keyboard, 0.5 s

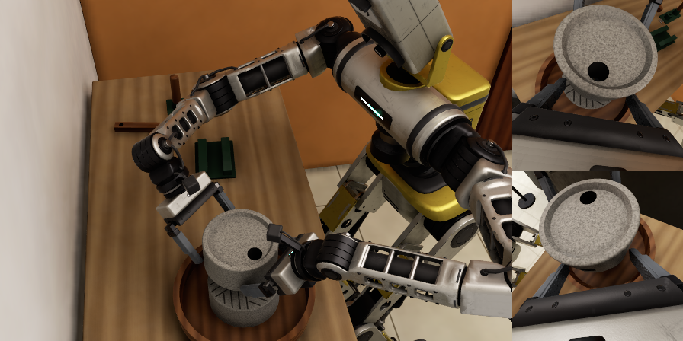R -76 940 715, 55 73 -39, -59 2 -81, 110. L 23 942 644, -54 74 40, 59 -2 81, 110. Base. Camera 1091, 0 72 69, 100 0 0

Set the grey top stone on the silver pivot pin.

R> d3 f1 s15 q1 L> d3 s14
